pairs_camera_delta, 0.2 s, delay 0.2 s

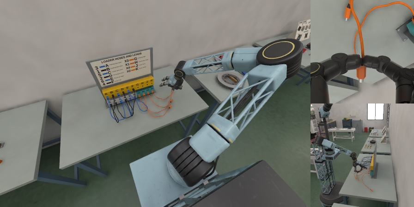R 157 -148 1067, -8 31 95, -92 -38 5, 0, tips 0 -13 158, 30 106 170, 0 9 160, -30 107 170. Base. Camera 915, 0 -62 -78

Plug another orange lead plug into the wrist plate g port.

position x=-114 y=+16 z=-44 rotation rx=+2.6 ry=-18.7 rz=-13.3 thumb thumb_x=+0 thumb_y=+14 thumb_z=-9 index index_x=+0 index_y=-3 index_z=+2 middle middle_x=+0 middle_y=-23 middle_z=-15 ring ring_x=+0 ring_y=-3 ring_z=+1 | base forward=+0 left=+0 turn_left=+0.0
